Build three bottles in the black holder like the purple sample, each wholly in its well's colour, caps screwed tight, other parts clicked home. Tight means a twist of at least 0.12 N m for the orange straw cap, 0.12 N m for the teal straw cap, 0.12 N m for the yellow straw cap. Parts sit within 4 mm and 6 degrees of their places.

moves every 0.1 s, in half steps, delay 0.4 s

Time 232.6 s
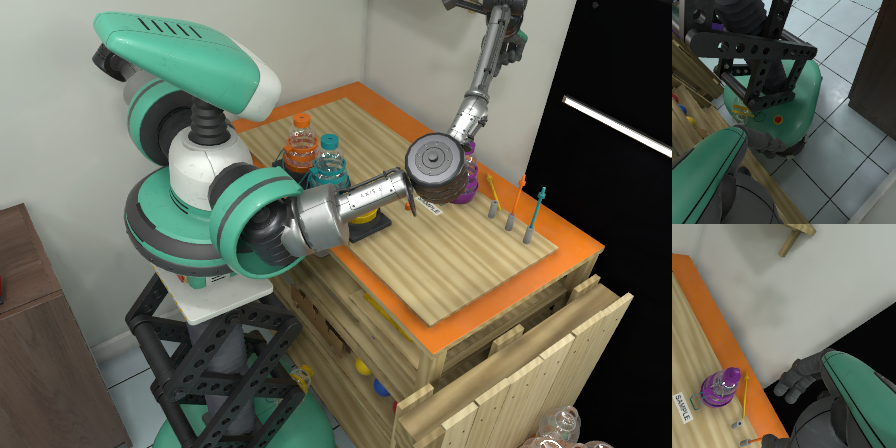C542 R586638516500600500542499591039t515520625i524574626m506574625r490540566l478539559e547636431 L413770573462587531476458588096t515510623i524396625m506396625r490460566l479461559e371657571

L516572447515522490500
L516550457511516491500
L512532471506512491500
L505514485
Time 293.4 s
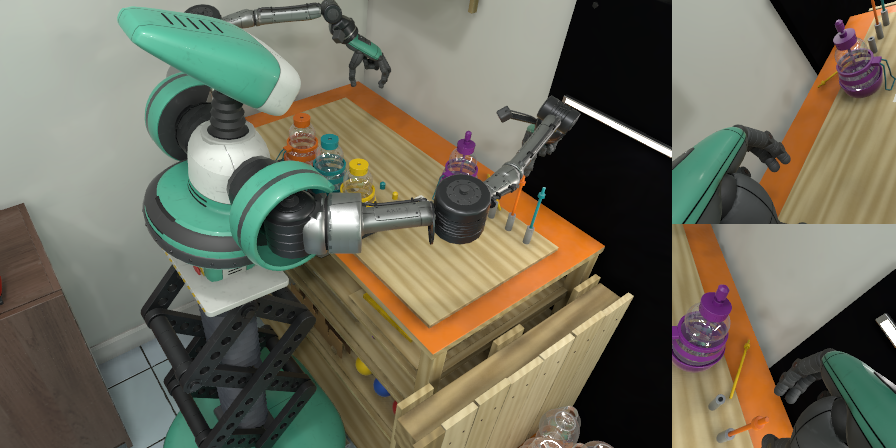C542 R620695519500600500525500597039t515520625i524574626m506574625r490540566l478539559e561660434 L527691612500600500400500502061t515492624i523415625m506415625r490460566l479461560e424647590

hold
hold
R500500500
hold
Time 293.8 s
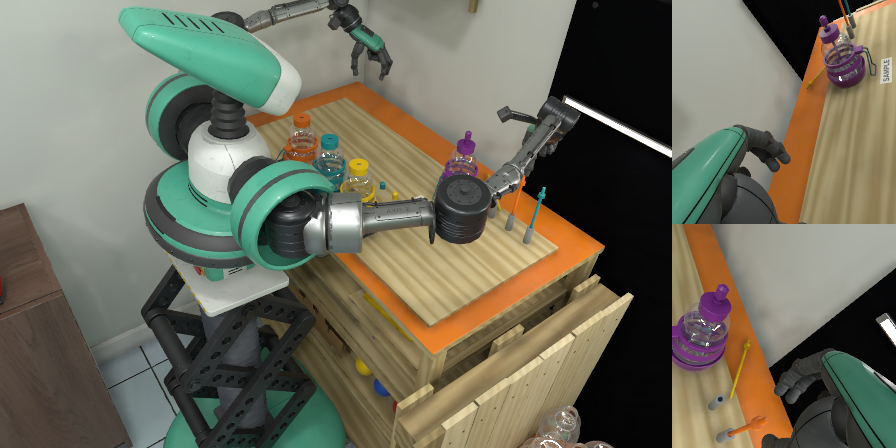C542 R620695519500600500525500597039t515520625i524574626m506574625r490540566l478539559e561660434 L528691626500600499403500524061t515492624i523415625m506415625r490460566l479461560e437651589

R500510500t500506500i500494500m500495500 L500500500
R500530500e501508494
R502544499t500506500i500494500m500495500e500514493 Le502494499
R502546499t500504499i500497499m500498499e501516494
R500538500t501515496i499492498m500493498r500500498l500500498
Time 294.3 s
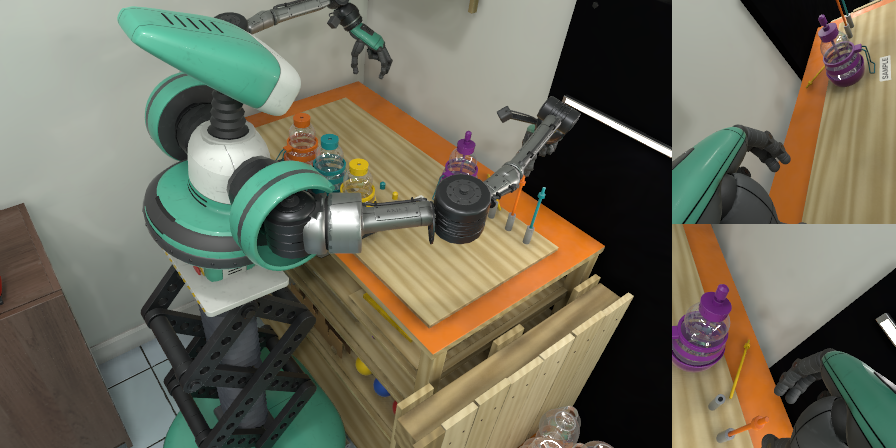C542 R620695519500600500525500597039t515520625i524574626m506574625r490540566l478539559e561660434 L528691627500600500403500525061t515492624i523415625m506415625r490460566l479461560e438651589

R497532499t500504499i500497499m500498499r499500500l501500500
R500518500t501511497i499494499m500494499r500500499l501500499
Rt499493502i500504501m500502501r500500501l500500501
Rr500500501
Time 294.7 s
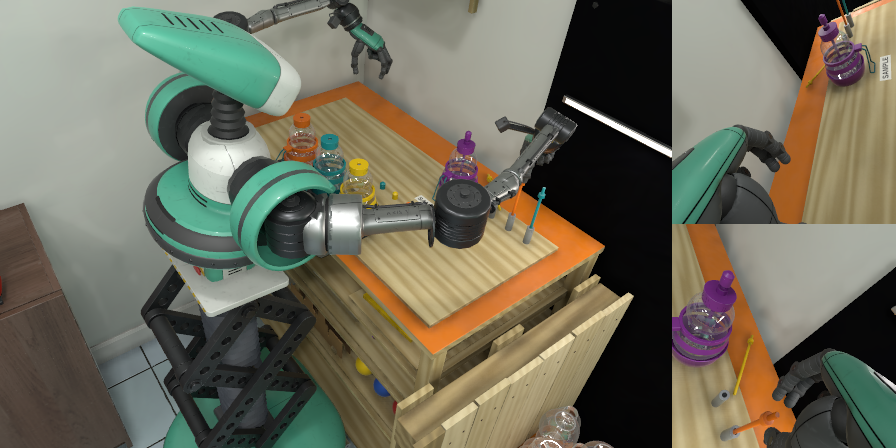C542 R620702519500600500525500597026t515527624i524567625m506569625r490540566l478539559e561662433 L528691627500600500403500525061t515492624i523415625m506415625r490460566l479461560e438650589

Rt499491502m500503501
hold
Rt500499500
hold
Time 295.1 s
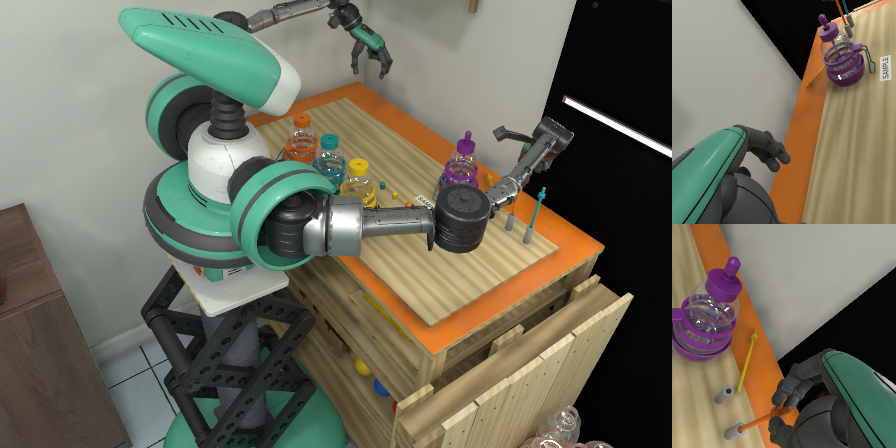C542 R620707518500600500525500597012t516536622i523562624m506564624r490540565l479539559e561664433 L528692627500600500403500525061t515492624i523415625m506415625r490460566l479461560e438650589

hold
Rt501501500m500499500
Rt501505500i500496500m500496500
Rm500496500
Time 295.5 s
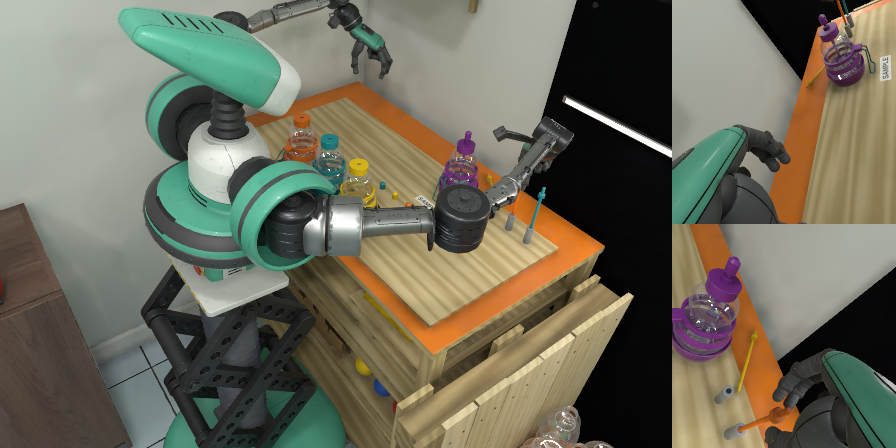C542 R620707518500600500525500597024t514527624i523566625m506567625r490540566l478539559e561664433 L528692627500600500403500525061t515492624i523415625m506415625r490460566l479461560e438650589

Rt500504500i500496500m500495500
Rt500504500i500496500m500495500
Ri500496500m500495500
Rt500504500i500495500m500495500
Rt500499500i500495500m500501500
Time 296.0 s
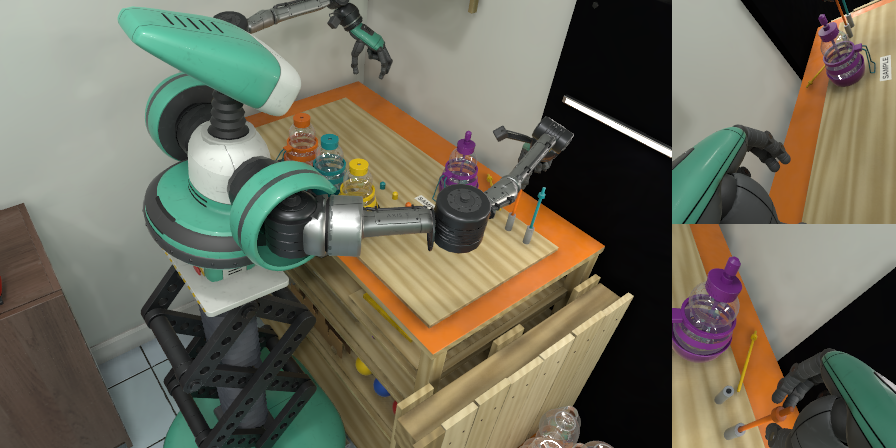C542 R620707519500600500525500597017t515531624i523564625m506563625r490540566l478539559e561664433 L528692627500600500403500525061t515492624i523415625m506415625r490460566l479461560e438650589

Ri500497500m500501500
Rt500506498i500499499m500497498
Rt501513497i499498499m500494498r500500497l501500498
Rt501510498m500495499
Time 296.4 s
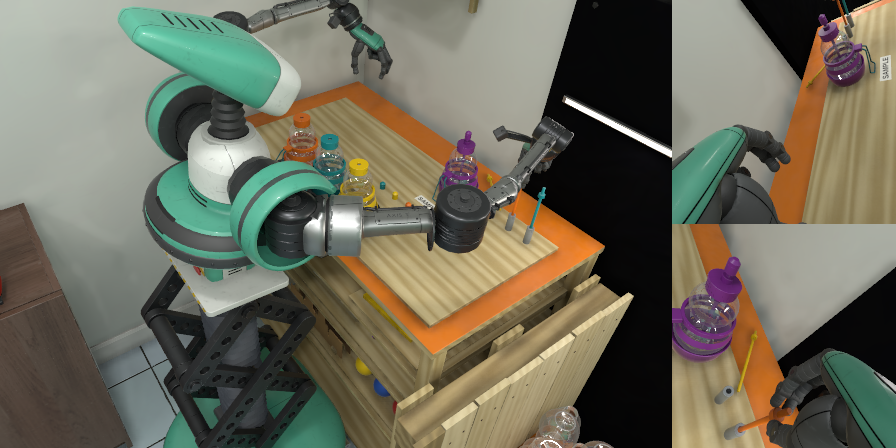C542 R620707519500600500525500597010t515533625i523559625m506558626r490540566l478539559e561664433 L528692627500600500403500525061t515492624i523415625m506415625r490460566l479461560e438650589

Rt501509497i499496498m500495498r500500497l501500497
Rr500500497
Rt500509497l501500498
Rt500510497m499495498r500500497l500500498
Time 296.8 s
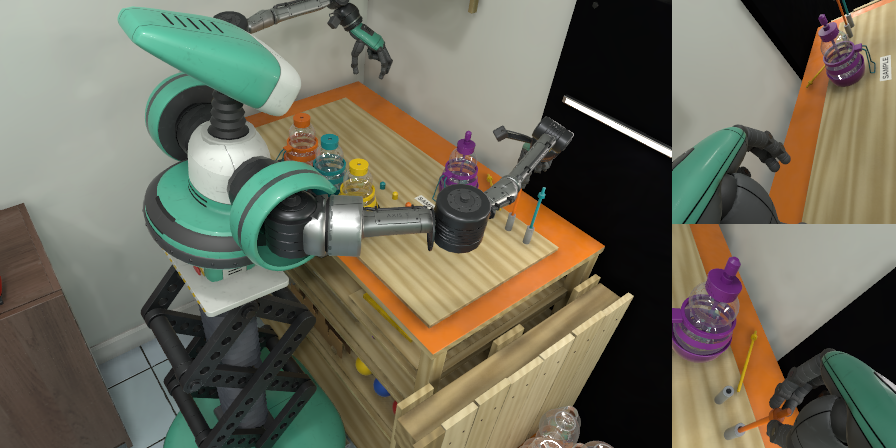C542 R620707518500600500525500597009t515534624i524558625m506558625r490540565l479539559e561664433 L528692627500600500403500525061t515492624i523415625m506415625r490460566l479461560e438650589

Rl500500498
Rr500501497l500500498
R500494500l500501498 Lt500496500i500504500m500504500
R500478500t500511497i499495499r500501498l500501498 Lt500490500i500510500m500509500
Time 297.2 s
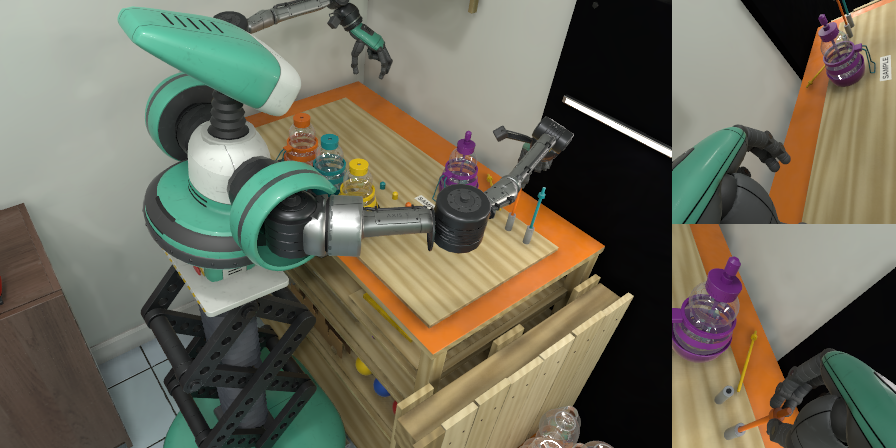C542 R620707519500600500525500597008t516535624i523558625m507558625r490540561l479539556e561664433 L528692627500600500403500525061t515492624i523415625m506415625r490460566l479461560e438650589

R498454501 Lt500492500i500504500m500504500l500500499
R497428499 Lt500501500l500499500
R490412504500498500500m500494498r499501499l500501499 Lt500498500i500504500m501504500
R470410512500496500500 Lt501489499i500507500m500506499r500500499l501500500
